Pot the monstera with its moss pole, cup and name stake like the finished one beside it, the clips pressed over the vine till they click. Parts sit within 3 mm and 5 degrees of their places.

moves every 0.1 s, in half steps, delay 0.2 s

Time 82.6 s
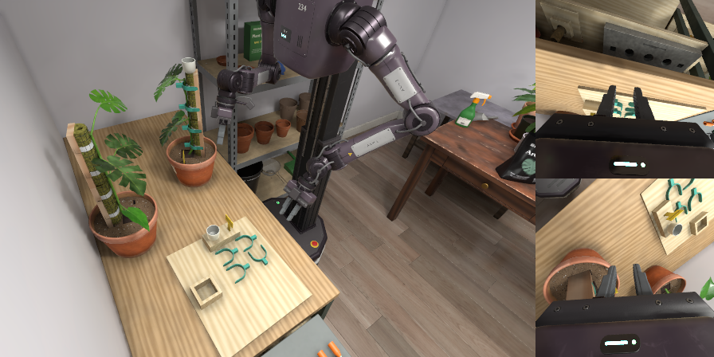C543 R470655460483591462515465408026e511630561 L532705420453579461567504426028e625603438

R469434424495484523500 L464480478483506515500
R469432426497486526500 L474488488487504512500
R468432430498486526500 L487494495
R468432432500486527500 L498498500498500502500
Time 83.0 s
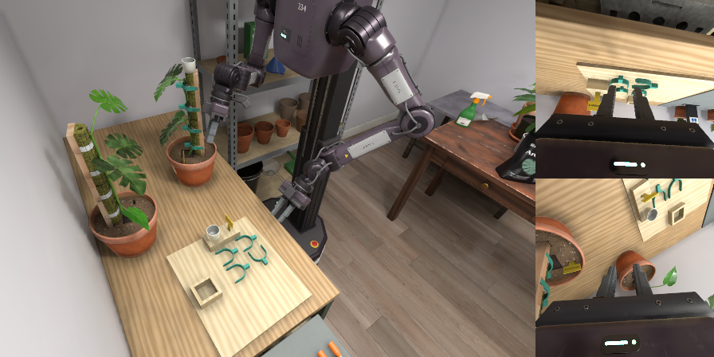C543 R463642445473586457530465411026e498629552 L525701415443568454563501422028e623605438

R468430430504486528500
R468428432506484528500
R467430434509484526500
R465430433511484527500
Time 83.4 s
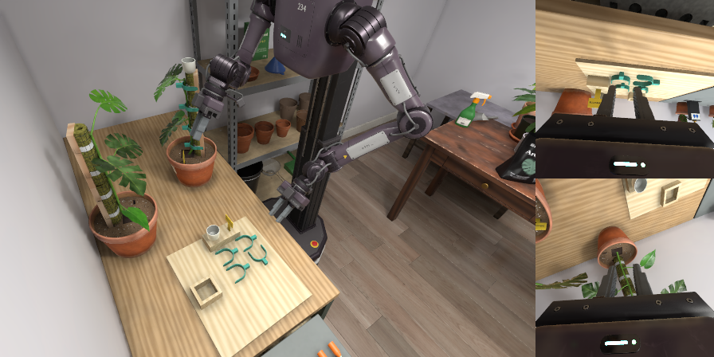C543 R456627428460580455546476415026e483622537 L524701414441566453563500422028e622606439

R463430435513484527500
R460432436515482526500
R454436437516480522500
R447438440514478519500
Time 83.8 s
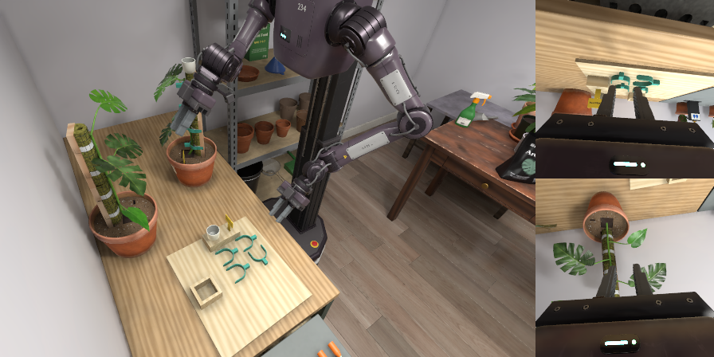C543 R448612413449575457560495420026e474609521 L524701414441566453563500422028e622606439

R440442446511474517500
R430448452508472512500
R419458460503470507500
R412468471497468503500
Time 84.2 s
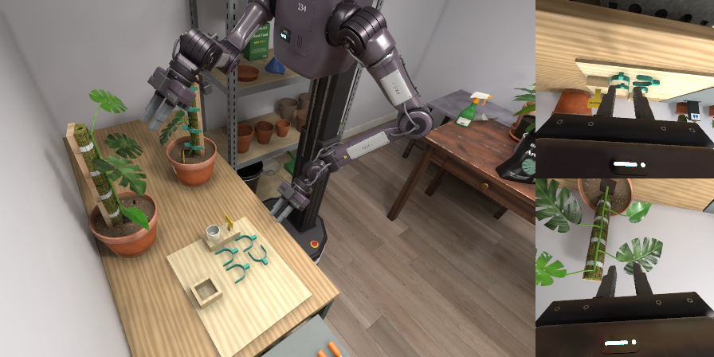C543 R435599398447572455573512433026e473596508 L524701414441566453563500422028e622606439

R408478482490468500500
R406482492486468497500
R406488500485470495500
R413492504483472494500
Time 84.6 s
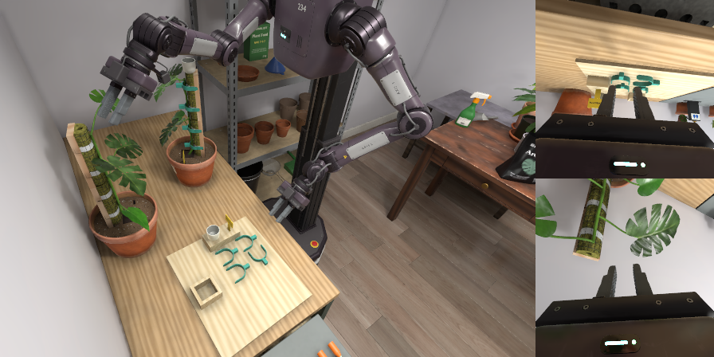C543 R416593391458570442587512452026e471587502 L524701414441566453563500422028e622606439

R431494508483478494500
R453494508486486497500
R478496508492492498500
hold
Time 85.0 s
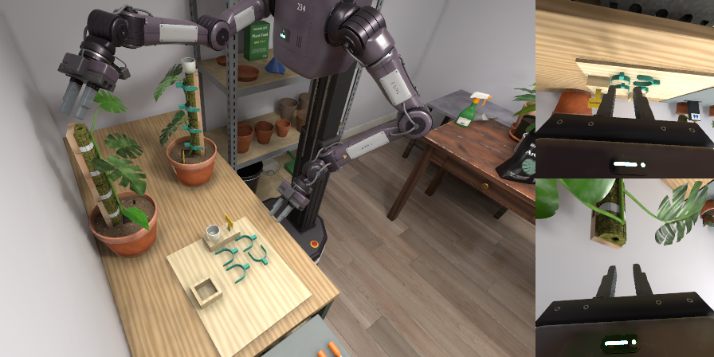C543 R398591391474563427595503469026e464573502 L524701414441566453563500422028e622606439

L502498502
hold
hold
hold
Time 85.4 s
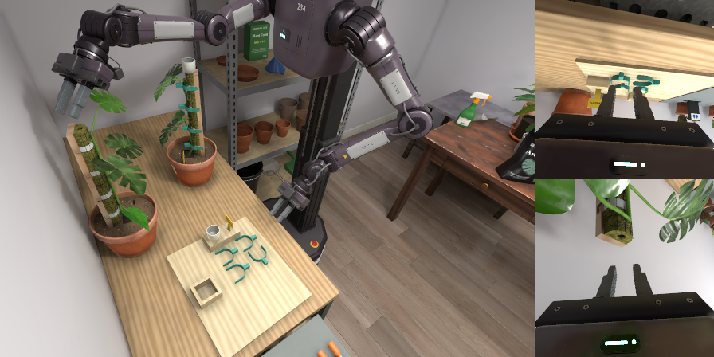C543 R397591391475562426596503471026e463572503 L524701414441566453563500422028e623606439

R500498508 L499498504
R502498511
L499498504
hold
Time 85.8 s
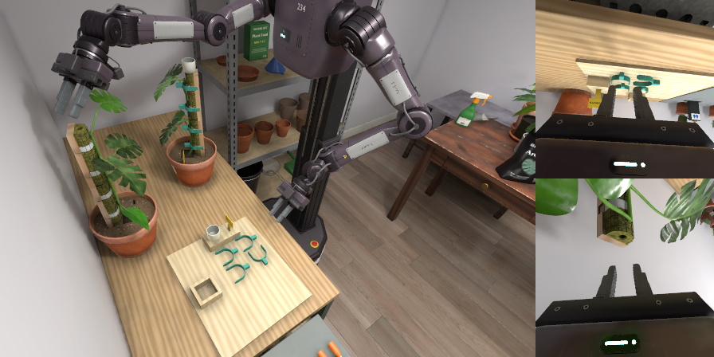C543 R397591391475562426596503470026e463572503 L524701414441566453563500422028e622606439

hold
L483510492498502502500
L466520485498504502500
R501498506 L463522482498504502500
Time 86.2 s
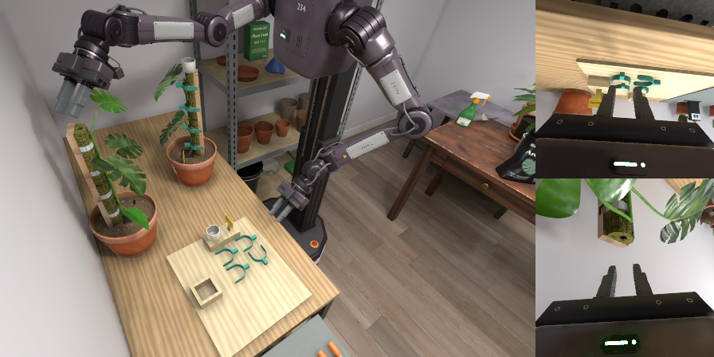C543 R397591391475562426596503470026e463573503 L523701414441566453562500422028e622606439

L468518485498502502500
L483510494
L498502502
hold
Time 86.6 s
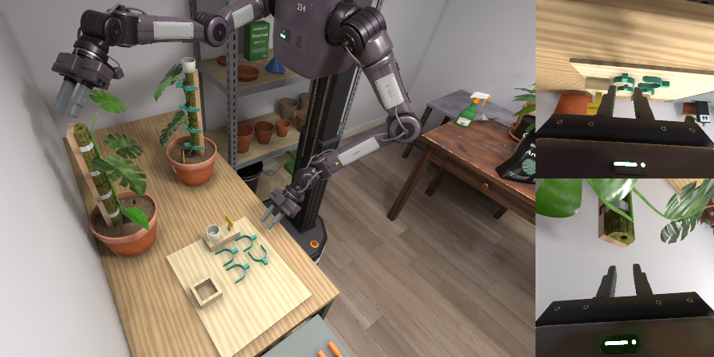C543 R396591391475562426596503470026e463573503 L516706410439564453561500421028e616612440

hold
hold
hold
hold
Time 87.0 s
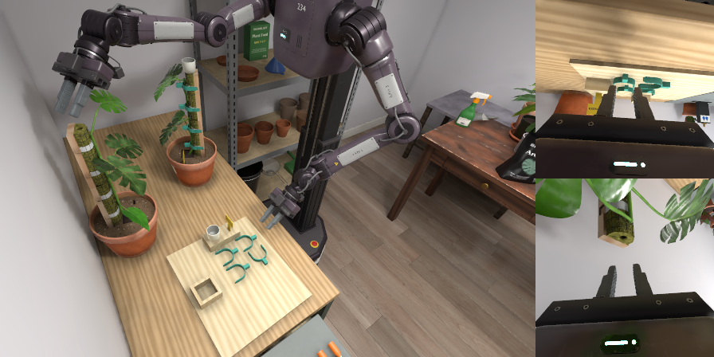C543 R397591392475562426596503471026e463573503 L516706410439564453561500421028e616612440

L502498500
hold
hold
hold
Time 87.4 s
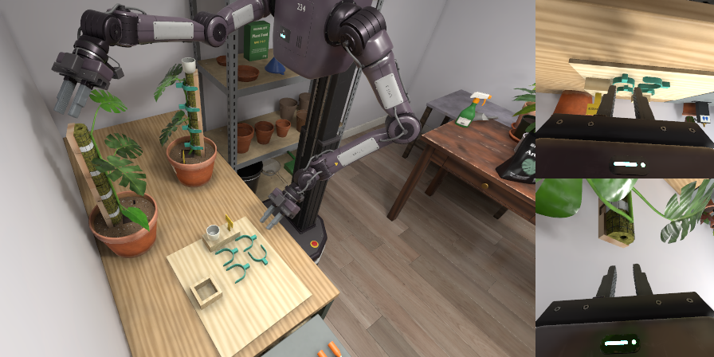C543 R397591392475562426596503470026e463573503 L516706410439564453561500421028e616612440

R503498505500500500474 L487510495500500502500
L474520486
L473522484
L476520487
L480518488
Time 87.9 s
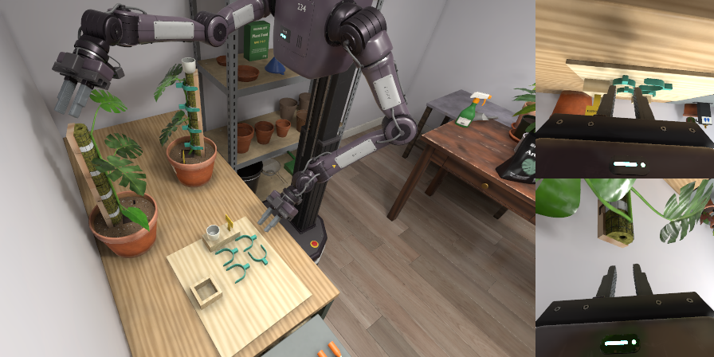C543 R397591391475563426596503471022e463573503 L512709408439564453561500421028e611615440

L482518488
L484516488
L486514491
L491508496
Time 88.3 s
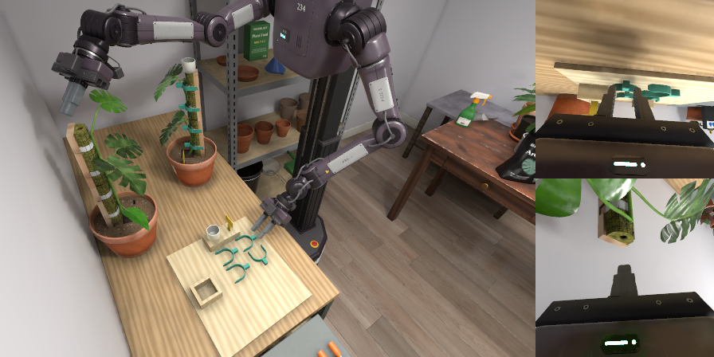C543 R397591391475563426596503470000e463573503 L508714404439564453561500421028e606619441

hold
R503498507
hold
hold
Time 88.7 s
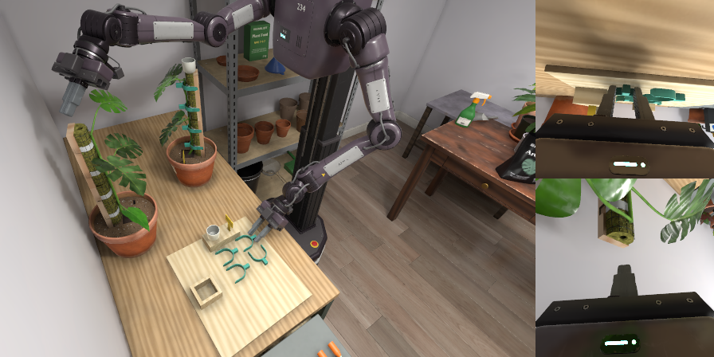C543 R397591391475563426596503471000e463573503 L506715403439564453561500420028e604620441

hold
R503498505
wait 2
R505496505 L502498502500498500472
hold
R503498505
hold
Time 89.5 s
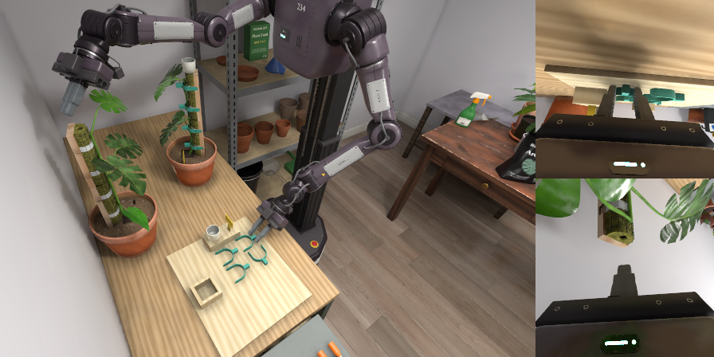C543 R397591391475563426596503470000e463573503 L506715403439564453561500421028e604620441

hold
hold
hold
hold
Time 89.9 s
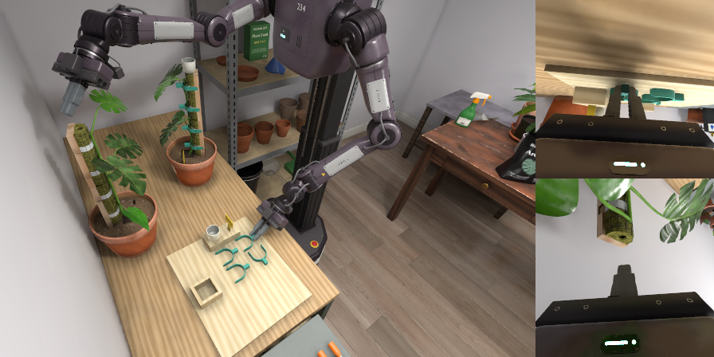C543 R397591391475563426596503471000e463573503 L506715403439564453561500421011e604620441

R498514510500502500500 L509476508e513488486
R491530512 L516454514
R489534512500502500500 L517444514
R491530512 L513438507498500502500
R494526511 L496432483495496503500
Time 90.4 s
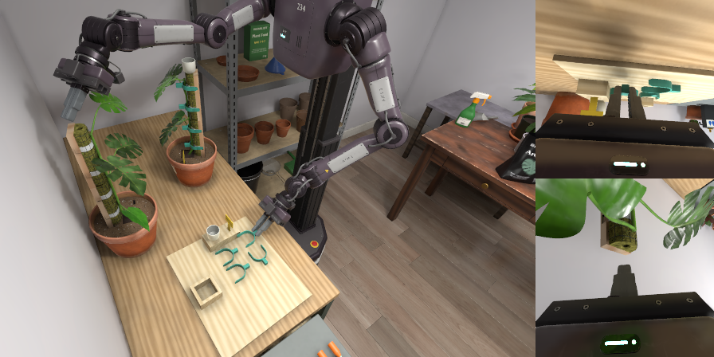C543 R395596392475563426595503470000e463574503 L508709404439564453561500421011e608617439

R496520507 L474428460493492505500
R499518506500502498500 L446432464493496505500
R499518504 L423440477495502503500
R497524503501500496500 L409450493498508502500
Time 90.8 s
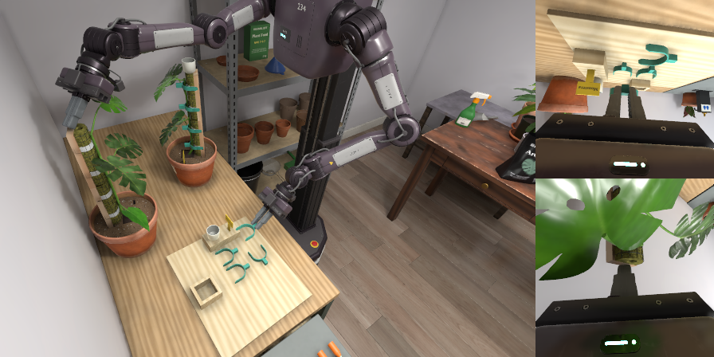C543 R394601393474563426595503469000e462574504 L503692398439560449564499423011e612613435

R497532505503500495500 L401460503500510500500e445524482
R501534506505500495500 L397468511502512500500
L397470515502514500500
L396472517504514499500
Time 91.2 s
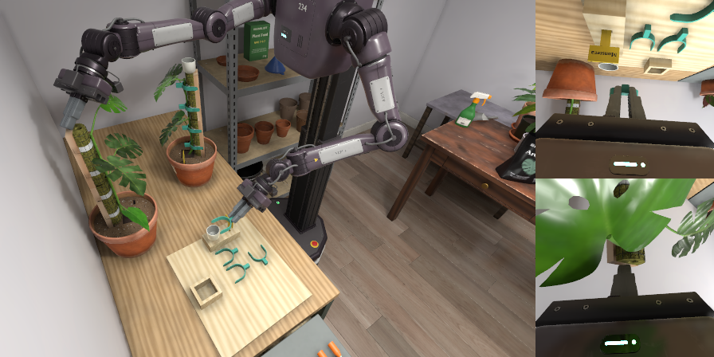C543 R393601392474562425595501469000e461570503 L485684398436560452559499420011e604616433

L398476517504512499500
L398476517502512498500
L398474519502512498500
L398474519502512498500
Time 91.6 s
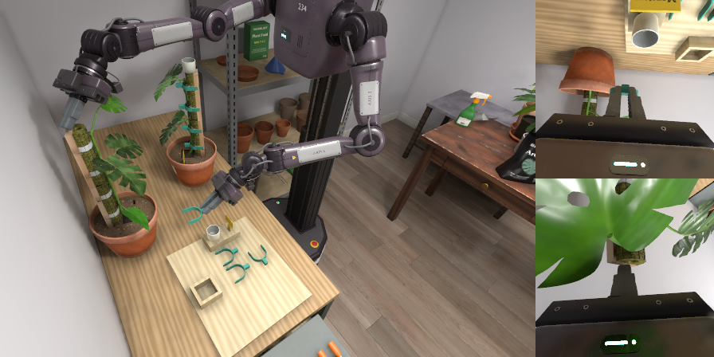C543 R392601392474561425595501469000e461569503 L462678401432561460551500414011e588621432

L398474517500512498500
L403474514501510496500
L408474511501508496500
L425478508500506498500
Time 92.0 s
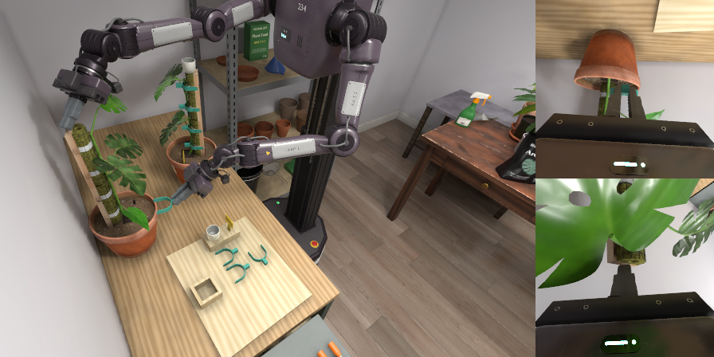C543 R392601392474561425595501469000e461569503 L439672404429562466543500410011e569623432

L447484507500506498500
L474492505
L494496501
hold
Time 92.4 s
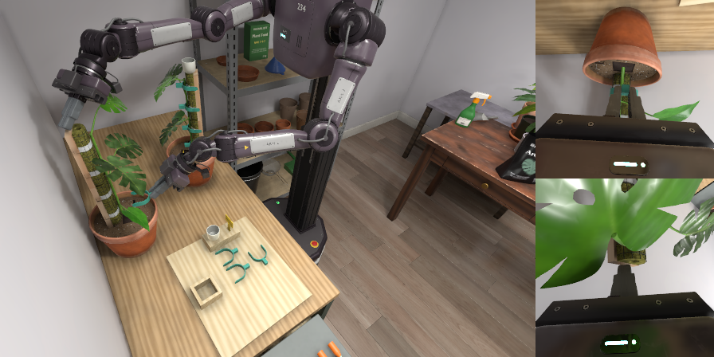C543 R392601392474561425595501469000e461569503 L424668406429564470539500408011e553621433

hold
hold
hold
L496502499
L497502497
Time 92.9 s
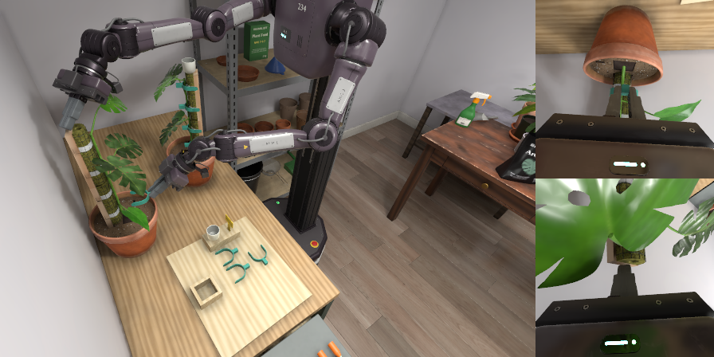C543 R392601392474561425595501469000e461569503 L424668406429564470539500408011e552621433

hold
hold
L481514494
L462528488
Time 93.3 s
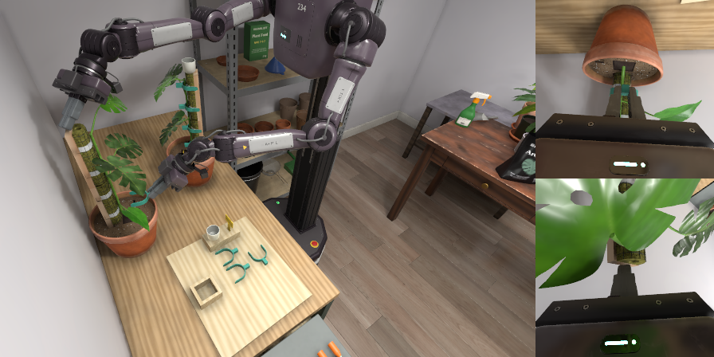C543 R392601392474561425595501469000e461569503 L424668405429564470539500408011e552620433

L453532488500502500500
L455530488
L463520490
L472510490
